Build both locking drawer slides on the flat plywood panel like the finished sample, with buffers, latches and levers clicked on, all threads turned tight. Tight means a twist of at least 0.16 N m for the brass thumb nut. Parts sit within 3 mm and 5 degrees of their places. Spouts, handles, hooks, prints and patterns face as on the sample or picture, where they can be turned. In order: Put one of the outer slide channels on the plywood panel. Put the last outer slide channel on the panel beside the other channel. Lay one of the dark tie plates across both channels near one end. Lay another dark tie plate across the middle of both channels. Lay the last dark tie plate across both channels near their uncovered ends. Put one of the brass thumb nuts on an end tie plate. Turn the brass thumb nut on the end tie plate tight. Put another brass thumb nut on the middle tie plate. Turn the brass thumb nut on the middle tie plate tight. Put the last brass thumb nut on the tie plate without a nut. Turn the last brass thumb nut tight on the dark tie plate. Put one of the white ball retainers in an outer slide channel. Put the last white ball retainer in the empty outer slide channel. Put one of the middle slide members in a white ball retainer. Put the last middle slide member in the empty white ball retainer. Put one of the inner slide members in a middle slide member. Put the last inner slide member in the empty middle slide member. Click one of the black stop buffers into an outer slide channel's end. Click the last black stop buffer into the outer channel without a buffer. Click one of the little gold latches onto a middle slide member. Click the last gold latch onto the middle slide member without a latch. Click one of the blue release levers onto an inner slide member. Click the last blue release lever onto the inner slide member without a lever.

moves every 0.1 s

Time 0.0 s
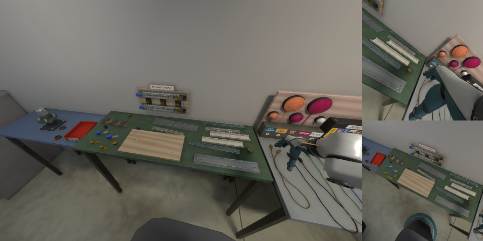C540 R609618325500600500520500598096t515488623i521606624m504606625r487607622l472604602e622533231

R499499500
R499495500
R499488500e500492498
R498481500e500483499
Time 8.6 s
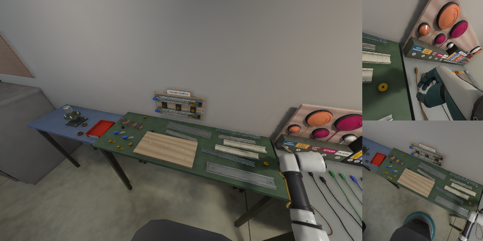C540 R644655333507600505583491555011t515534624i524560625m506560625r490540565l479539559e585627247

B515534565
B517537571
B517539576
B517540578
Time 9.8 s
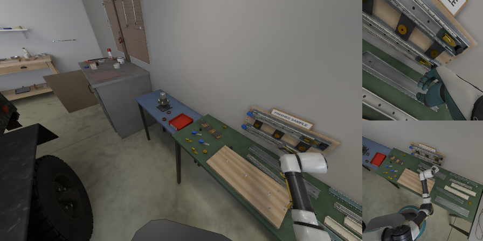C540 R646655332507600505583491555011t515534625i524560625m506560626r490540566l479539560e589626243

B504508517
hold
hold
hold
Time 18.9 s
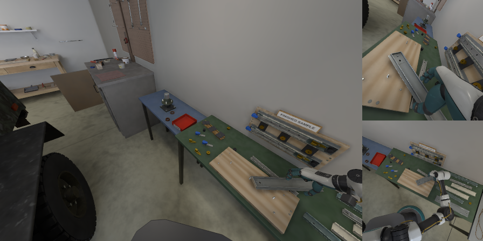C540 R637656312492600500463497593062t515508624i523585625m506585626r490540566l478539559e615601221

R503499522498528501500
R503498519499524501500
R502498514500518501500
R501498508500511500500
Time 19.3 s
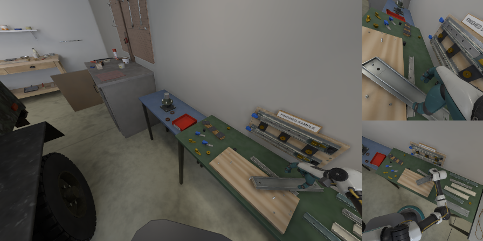C540 R639656320490599501495498600062t515508624i523585625m506585626r490540566l478539559e611607223

hold
R499498501500502500500
hold
hold
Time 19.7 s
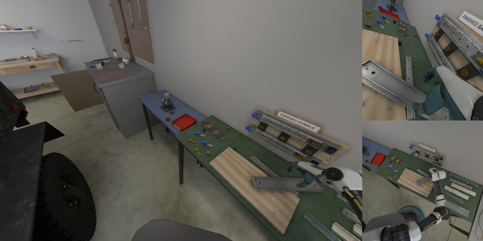C540 R639656321490599502500498600062t515508624i523585625m506585626r490540566l478539559e610608224

hold
R497504498500500499500
R496511496
R496519496
R498524498
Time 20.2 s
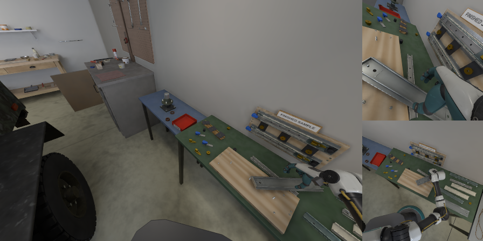C540 R638660320491600502500498600062t515508624i523585625m506585626r490540566l478539559e609610223

R499523499
R499519500
R499512500
R499507500
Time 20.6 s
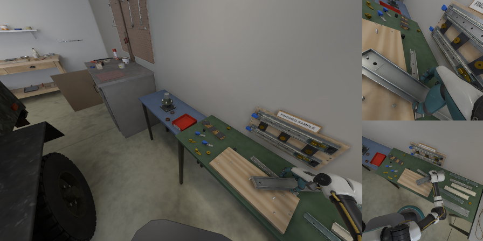C540 R638669320490600502500498600062t515508624i523585625m506585626r490540566l478539559e605614225

hold
R499499500
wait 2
R498499500t500505500i500495500m500495500
R498500500
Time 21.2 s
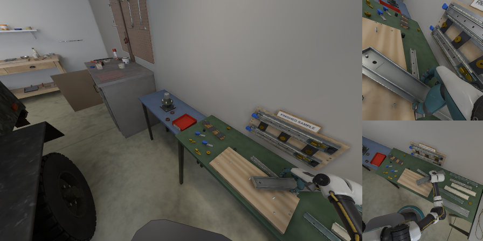C540 R638670320491600502500498600060t515509624i523584625m506584626r490540566l478539559e605615226

Rt500505500i500495500m500495500
R499499500t500504500i500495500m500499500
Rt500504500i500495500
Rt500504500i500495500
Rt500504500i501500500
Rt500501500i500499500m500499500
Rt501517498i499491499m500491498r500500498l501500499
Rt503534491i498482496m500483495r500500497l501500497
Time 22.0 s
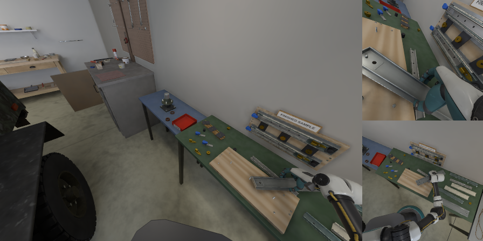C540 R638670320491600502500498600050t515514625i524578626m506581626r490540566l478539559e605615226

Rt505545484i498476494m500477492
R499498500r500500497
R499495500r500500497l501500498
R499490499l501501498
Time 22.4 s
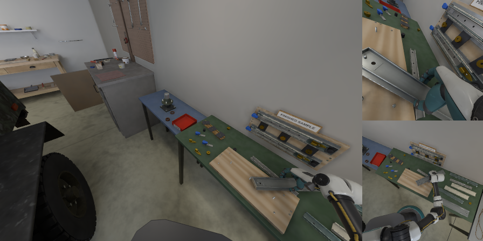C540 R638670320491600502500498600050t514515625i524578626m507581626r490540562l479540556e605615226

R498485500r500500497l500501498
R497480500500500499500
R494481497r500501497l500500498
R491479493
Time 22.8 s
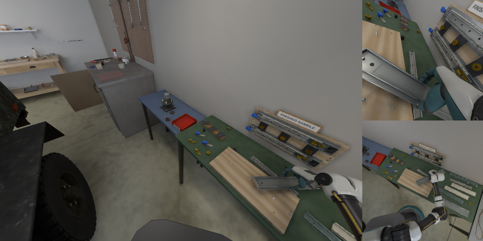C540 R637665319491600501500499600049t513515625i525578626m507581626r490540559l479540554e607612223

R486477491500497500500r500501498l500501498
R484473491500493500500
R480479491500486499500r500501498
R476486491500479499500
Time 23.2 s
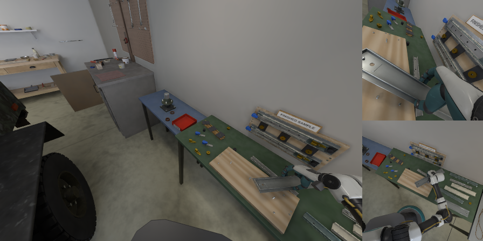C540 R632657316492600501491499600049t513515625i525578626m507581626r490541557l478541552e612605217

R472493491500474499500
R472495492500473499500r499502499l500500499
R471497492500472498500
R471497492500472498500
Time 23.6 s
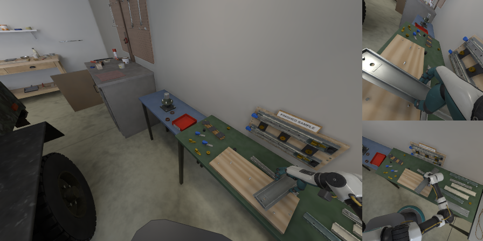C540 R623656313493600498461499592049t513515625i525578626m507581626r490543556l478541551e613604217

R471496492501472499500
R471496491501472499500
R472496491501472499500
R472497491500473499500
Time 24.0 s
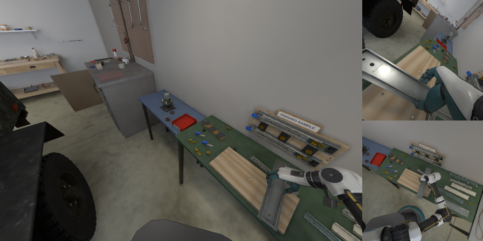C540 R611656309497600497426500567049t513515625i525578626m507581626r490543556l478541551e611607220

R472497491500473499500
R471497491501472499500
R471497491501472499500
R471496491501473499500
